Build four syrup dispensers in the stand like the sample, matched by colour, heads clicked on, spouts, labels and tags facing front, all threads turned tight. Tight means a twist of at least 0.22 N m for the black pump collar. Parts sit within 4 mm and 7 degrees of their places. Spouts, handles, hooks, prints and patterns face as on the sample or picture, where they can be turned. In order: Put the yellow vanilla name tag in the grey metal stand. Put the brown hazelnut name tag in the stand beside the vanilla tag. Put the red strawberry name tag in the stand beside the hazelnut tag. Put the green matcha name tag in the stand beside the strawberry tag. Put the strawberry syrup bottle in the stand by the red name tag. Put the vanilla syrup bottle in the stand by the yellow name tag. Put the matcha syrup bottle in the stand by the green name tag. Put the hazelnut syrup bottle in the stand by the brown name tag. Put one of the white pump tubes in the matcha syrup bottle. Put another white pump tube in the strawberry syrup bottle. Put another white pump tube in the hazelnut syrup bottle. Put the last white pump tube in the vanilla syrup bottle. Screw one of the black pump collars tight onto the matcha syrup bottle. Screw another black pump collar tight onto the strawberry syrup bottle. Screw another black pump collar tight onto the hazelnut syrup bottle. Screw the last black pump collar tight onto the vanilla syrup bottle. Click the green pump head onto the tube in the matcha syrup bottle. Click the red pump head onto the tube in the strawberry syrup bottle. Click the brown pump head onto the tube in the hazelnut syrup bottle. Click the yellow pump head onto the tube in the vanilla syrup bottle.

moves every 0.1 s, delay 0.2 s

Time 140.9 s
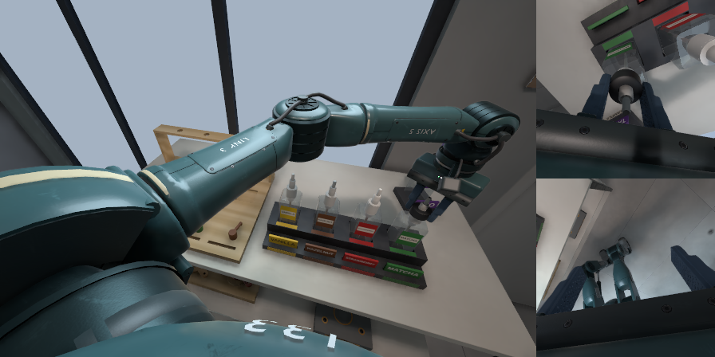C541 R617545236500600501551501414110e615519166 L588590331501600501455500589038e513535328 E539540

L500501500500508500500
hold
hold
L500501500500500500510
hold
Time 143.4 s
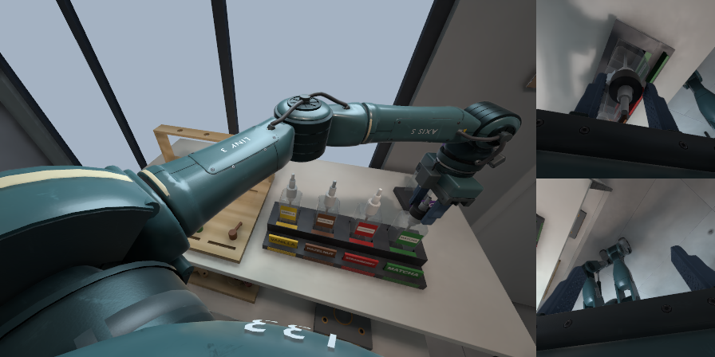C541 R617545236500600501551501414110e615519166 L588590331500600500525500403048e513535328 E539540

L500500500500443500500
L500500500500443500500
L500500500501445500500
L500500500501448500500
L500500501500456500500
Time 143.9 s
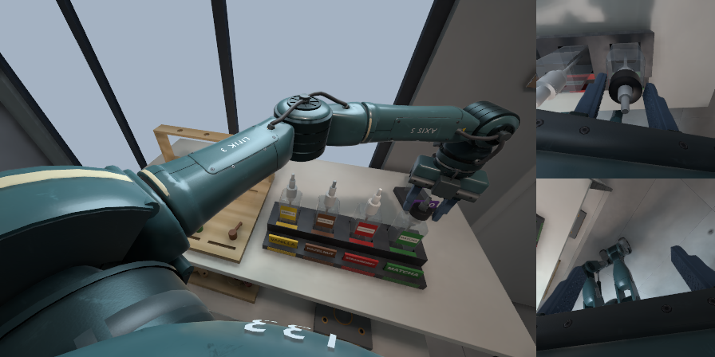C541 R617545236500600501551501414110e615518165 L588590331500600500594500465048e513534328 E539540

L500500501500469500500
L500500500500482500460
L500500499500492500460
L500500500500498500460
L500500500500500500490
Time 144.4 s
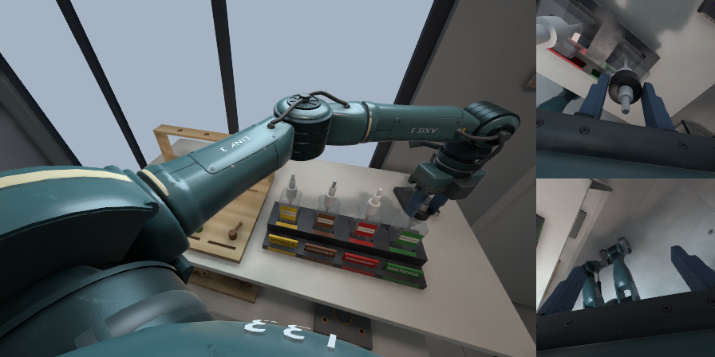C541 R617545236500600501551501414110e615518166 L588590331500600500599500515038e513534328 E539540

L500500500500506500490
L500500500500516500490
L500500500500528500500
L500500500500541500500
L500500500500550500500
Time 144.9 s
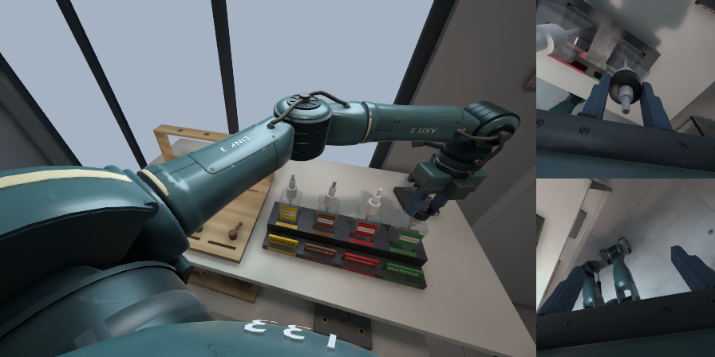C541 R617545236500600501551501414110e615518165 L588590331500600500600500492038e513534328 E539540

L500500500500554500500
L500501500500557500500
L500501500500557500500
L500501500500557500500
L499501500500557501500
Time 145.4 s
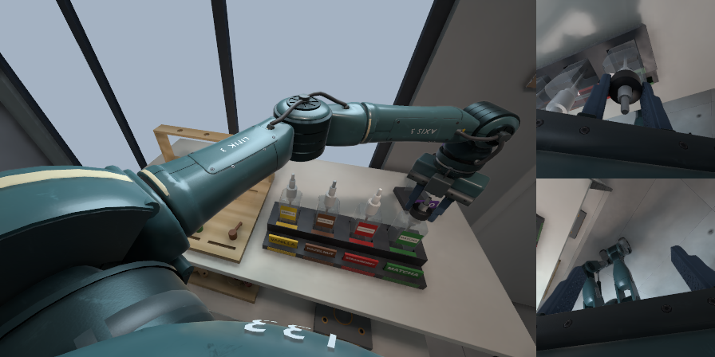C541 R617545236500600501551501414110e615518166 L589590331501600500545500411038e513535328 E539540

L499501500500557501500
L499501500500557500500
L499501501500557500500
L500501501500557501500
L500501500500557501500
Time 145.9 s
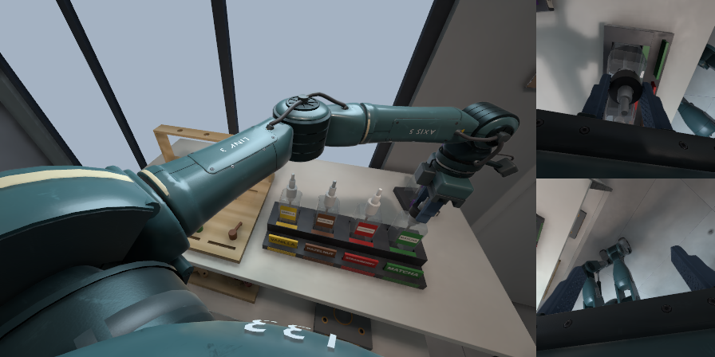C541 R617545236500600501551501414110e616519166 L588590331501600500443501418038e513535328 E539540

L500501500500557500500
L500501501500557500500
L500501501500557500500
L500501500501557500500
L500501500501557500500
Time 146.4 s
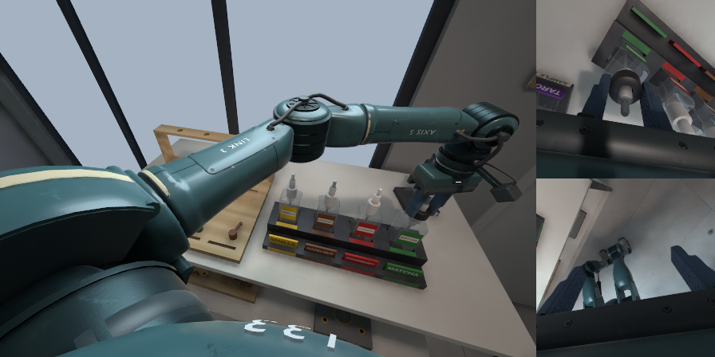C541 R617545236500600501551501414110e616519166 L589590331500600500401500512038e513535328 E539540

L500501501500555500500
L500501501500552500500
L500501501500544500500
L500501500501531500500
L500501500501519500500
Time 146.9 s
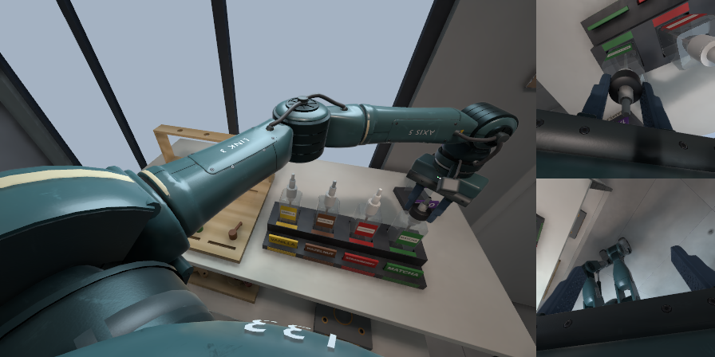C541 R617545236500600501551501414110e615519166 L588591331501600500459500591038e513536328 E539540

hold
hold
hold
L501501501500500500510
hold
L500501500
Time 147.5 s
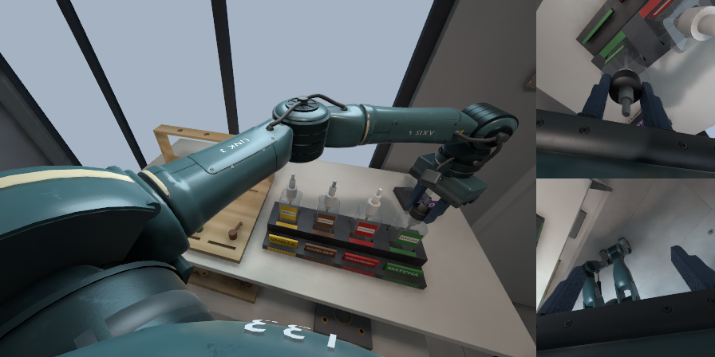C541 R617545236500600501551501414110e616519166 L588591331501600500470500595038e513536328 E539540

hold
L500499500500494500500
L500500500500485500500
L500500500500472500500
L500500500500458500500
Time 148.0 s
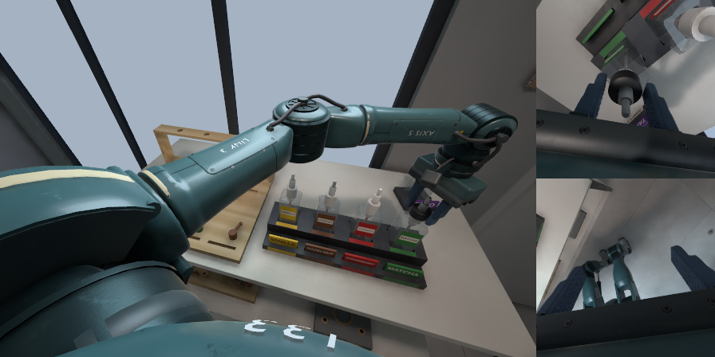C541 R617545236500600501551501414110e615518166 L588591331501600500464500593048e513536328 E539540

L500500500500449500500
L500500500500445500500
L500499500500443500500
L500499500500443500500
L500500500500443500500
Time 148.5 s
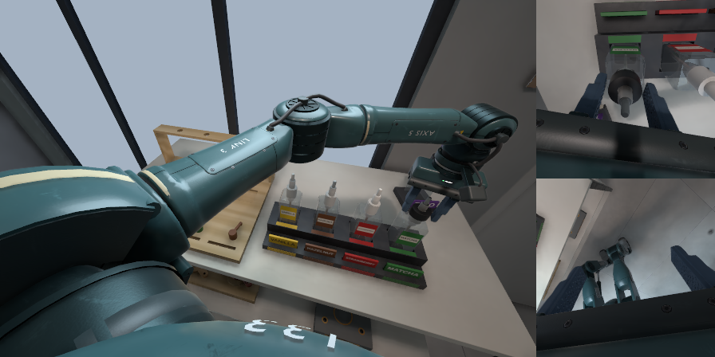C541 R617545236500600501551501414110e615518165 L588591331500600500402500522048e513535328 E539540

L500500500500442500500
L500500500500442500500
L500500500500443500500
L500500500500443500500
L500500500500443500500
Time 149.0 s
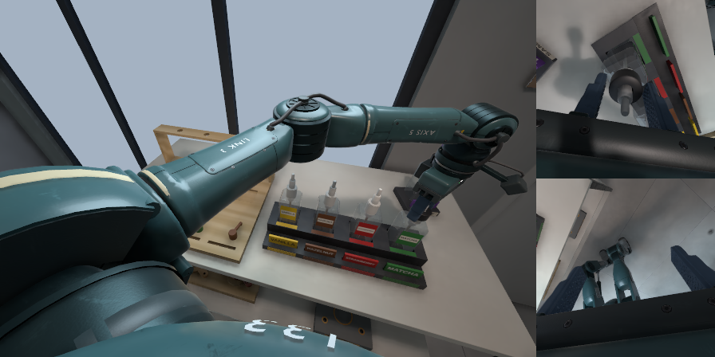C541 R617545236500600501551501414110e615518166 L588591331500600500428500431048e513535328 E539540

L500500500500443500500
L500500500500443500500
L500500500500442500500
L500500500500442500500
L500500500500442500500
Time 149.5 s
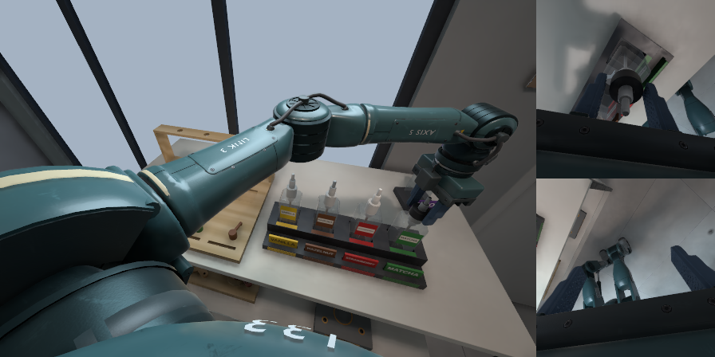C541 R617545236500600501551501414110e615518166 L588591331500600500527500404048e513535328 E539540

L500500500500443500500
L500500500500443500500
L500500500500442500500
L500500500500444500500
L500500500500447501500
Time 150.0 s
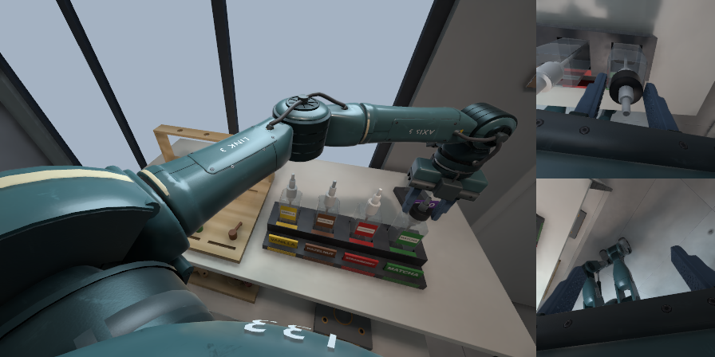C541 R617545236500600501551501414110e615518166 L588591331501600500598499480048e513535328 E539540

L500500500500456501500
L501500500500468500500
L500500500500481500494
hold
L500500500500499500494
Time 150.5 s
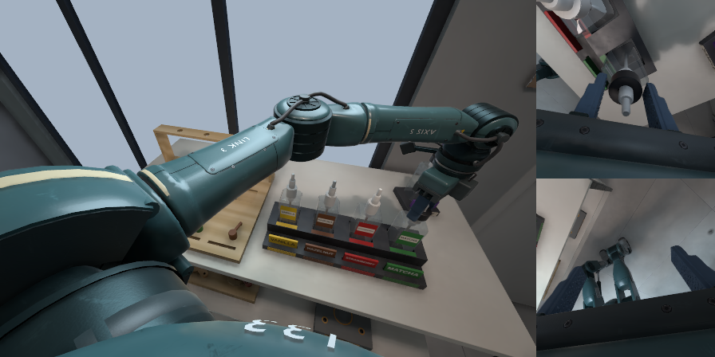C541 R617545236500600501551501414110e615518166 L589591331501600500582500557047e513535328 E539540

hold
L500500500500500500494
hold
hold
hold
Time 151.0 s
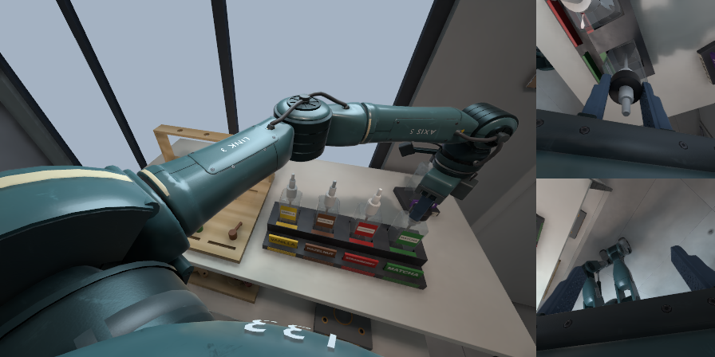C541 R617545236500600501551501414110e615518165 L588591331500600500580500560037e513535328 E539540

L500500500500506500500
L500500500500515500500
L500500500500527500500
L500500500500540500500
L500500500500549500500
L500500500500553500500
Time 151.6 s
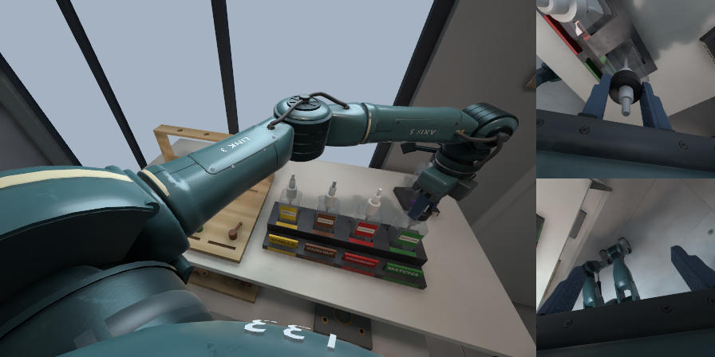C541 R617545236500600501551501414110e615518165 L588591331500600500595500532037e513535328 E539540

L500500500500555500500
L500500500500556500500
L500500500500556500500
L500500500500556500500
L500500500500556500500
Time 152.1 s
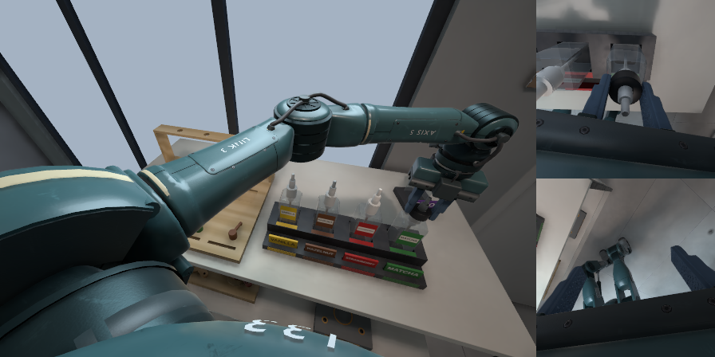C541 R617545236500600501551501414110e615518166 L589591331500600500577500436037e513535328 E539540

L500500500500556500500
L499500500500556500500
L499500500500556500500
L500500500500556501500
L500501500500556501500
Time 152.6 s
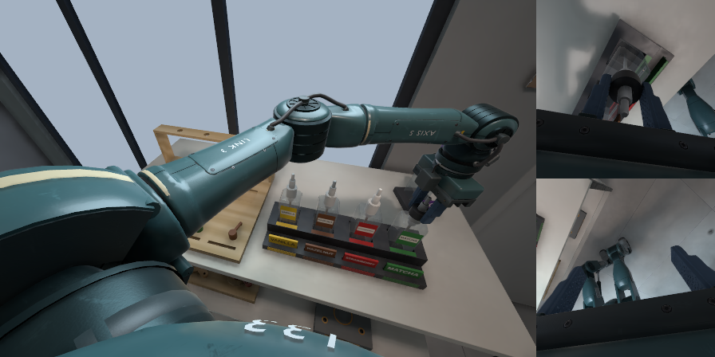C541 R617545236500600501551501414110e615518165 L588591331501600500471501404037e513535328 E539540

L500501500500556501500
L499501501500555500500
L499501501500555500500
L500501501500554501500
L500501500501549501500
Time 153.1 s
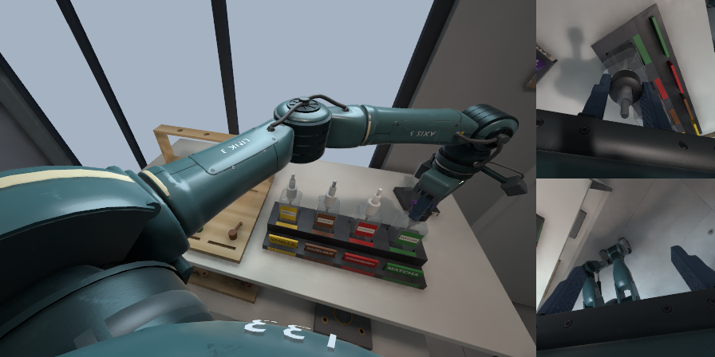C541 R617545236500600501551501414110e615519166 L588591331501600500405501467037e513536328 E539540

L500501500501541500500
L500501501500535500500
L500500501500532500500
L500500501501529500500
L500500500501525500500
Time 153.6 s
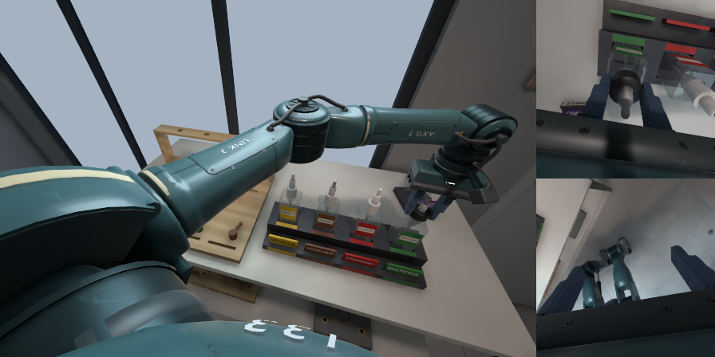C541 R617545236500600501551501414110e616519166 L589591331501600500411501545037e513536328 E539540

L500500499500518501500
L499500500500509501504
hold
L500500500500502500500
hold
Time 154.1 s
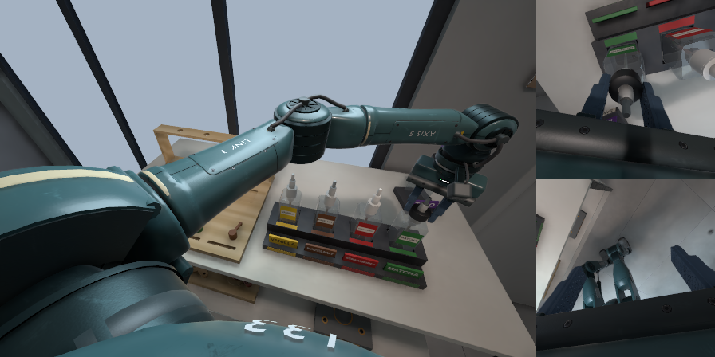C541 R617545236500600501551501414110e615518166 L588591331500600501428500570038e513536328 E539540

hold
hold
L499500500500501500512
hold
L500500500
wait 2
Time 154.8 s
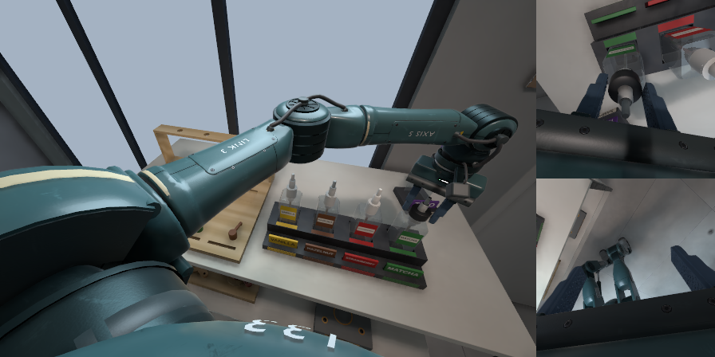C541 R617545236500600501551501414110e615518165 L588591331500600501429500571050e513536328 E539540

hold
L500488500
L500474500
L500461500
L498454500500498500500
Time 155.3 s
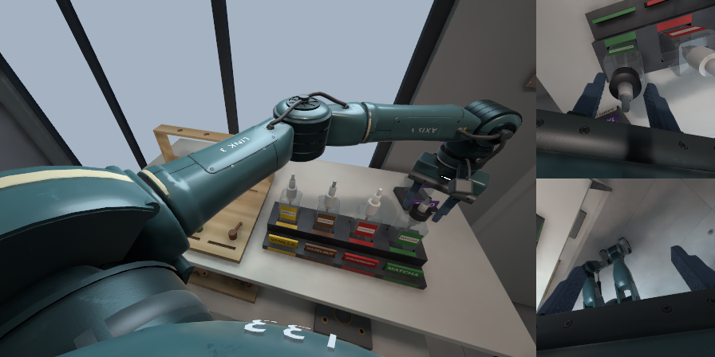C541 R617545236500600501551501414110e615518165 L588584331500600501429500571050e513533328 E539540

L490449503500489500500
L479451507500480500500
L465463512500470500500
L454479515500463500500
L448495517499460500500
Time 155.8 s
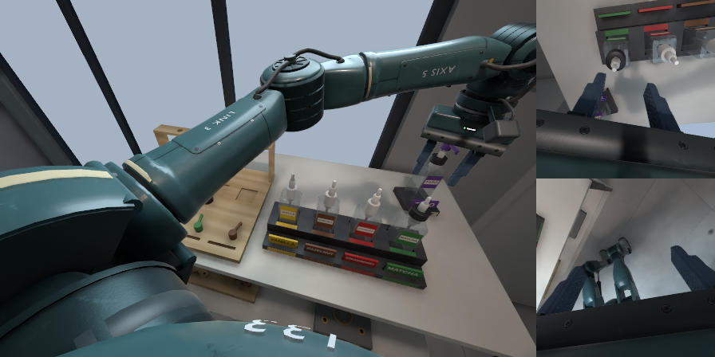C541 R617545236500600501551501414110e615519166 L580561334501600501412500548050e505520332 E539540

L445506517499458500507
L444514518499457501500e444504523
L445518517500458501500
L446519517500458501500
L447519517499458500500
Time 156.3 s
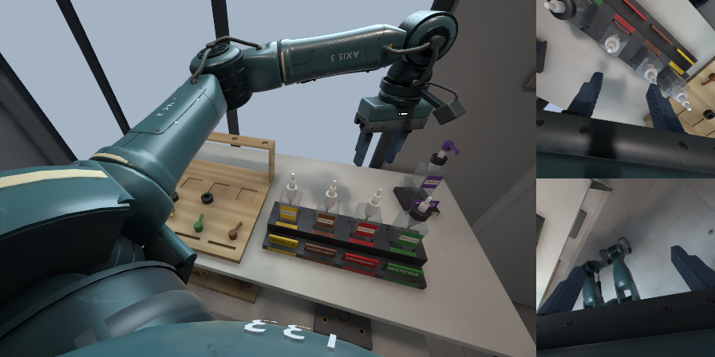C541 R617545236500600501551501414110e615519165 L550564343500600501404501471057e475521346 E539540

L446519517499458500500
L446518517500458500500
L447518517500458501500
L447518517500458501500
L447518517500458500500
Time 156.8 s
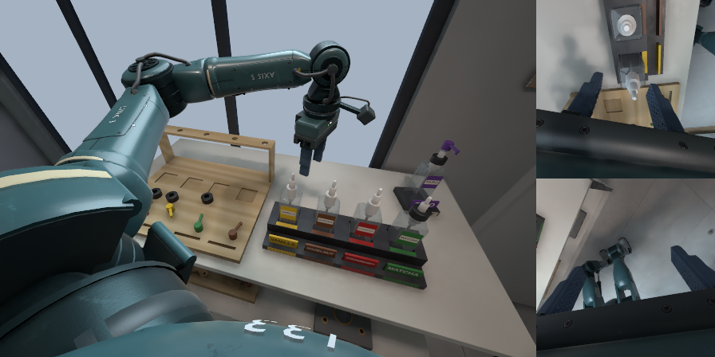C541 R617545236500600501551501414110e616518165 L520574353501600500454501411057e446528348 E539540

L447518517500458500500
L447518517499458500500
L446518518500458500500
L446518518500458501500
L447518517500459501500
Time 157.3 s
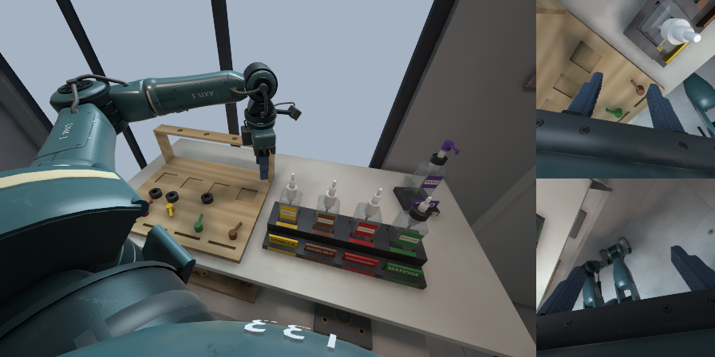C541 R617545236500600501551501414110e615518165 L491584363501600500533500405057e419534338 E539540

L448520517500459500500
L449523516500458500500
L451528515500458500500
L455533515500460500500
L463540513500466501500
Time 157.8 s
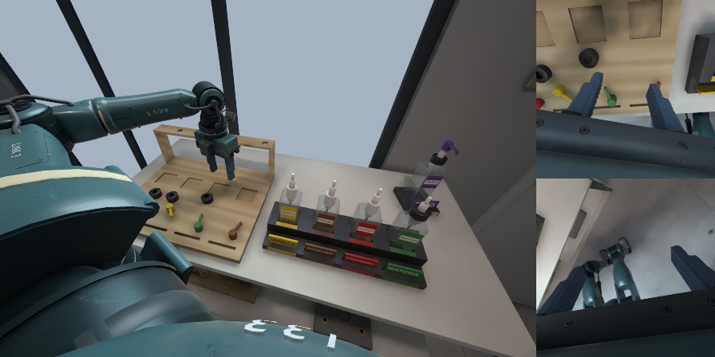C541 R617545236500600501551501414110e616518165 L462596372501600500591499458057e403537325 E539540

L471544509500474501500
L483538505501485500500
L494527502501495500500
L499514501
hold
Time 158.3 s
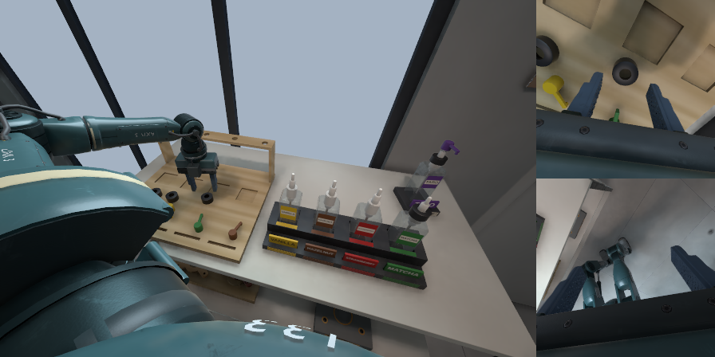C541 R617545236500600501551501414110e616518166 L449617376500600500600500497057e401538323 E539540

L501500500500500500500
hold
L501501500
L501509500
L500517500
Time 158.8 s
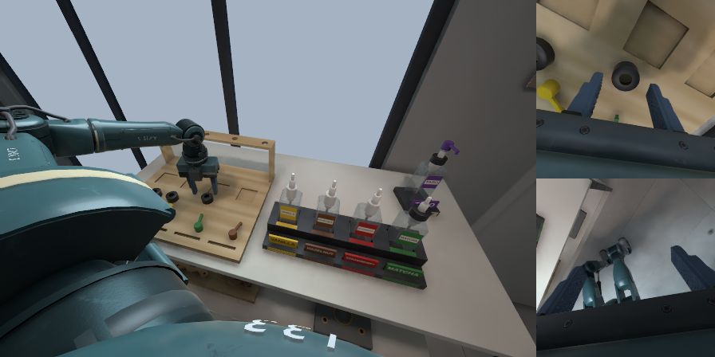C541 R617545236500600501551501414110e615518165 L449618376500600500600500498057e401538323 E539540

L500518500
L500515500
L500508500
hold
L500500500
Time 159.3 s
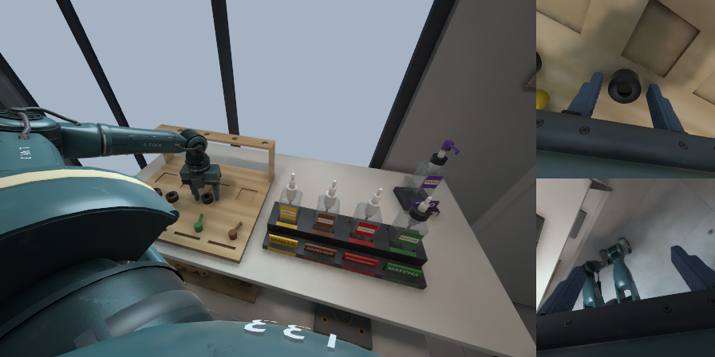C541 R617545236500600501551501414110e615518165 L449625376500600500600500497057e403539325 E539540

L500500500500500500460
L500500500500500500460
L500500500500500500460
L500500500500500500460
L500500500500500500490
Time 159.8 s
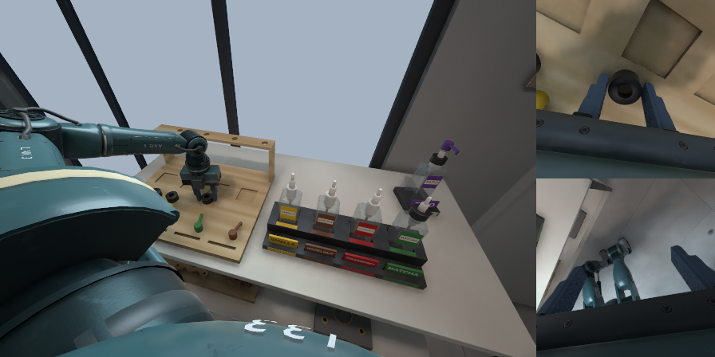C541 R617545236500600501551501414110e615518166 L449625376500600500600500497038e403539325 E539540

L500500500500500500490
L500500500500500500490
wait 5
L500487500
L500473500500499500500
L501458499500495500500
L503447499500492500500
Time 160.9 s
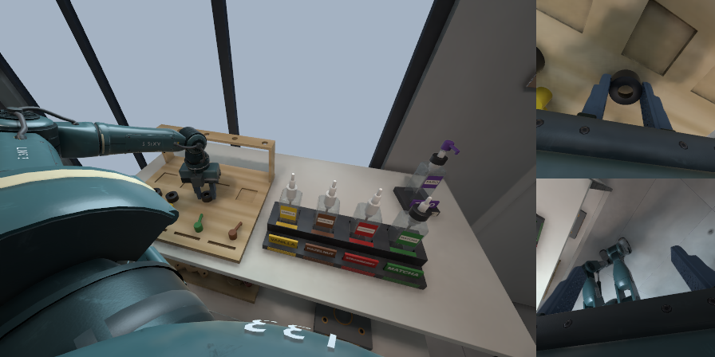C541 R617545236500600501551501414110e615518165 L449620376500600500600500498038e402538324 E539540

L509442497500489500500
L516442495499486500500
L526447491499485500500
L535453488499486500500
L544462486500486500500
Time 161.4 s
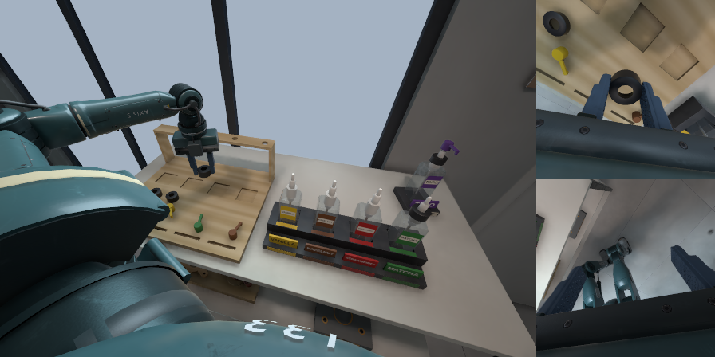C541 R617545236500600501551501414110e616518166 L456590374501600501598499520038e401536322 E539540

L551472484500486500500
Re500500500 L555482482499486500500e531494527
L557488481499485500500
L558491481500485500500
L558493481500485500500
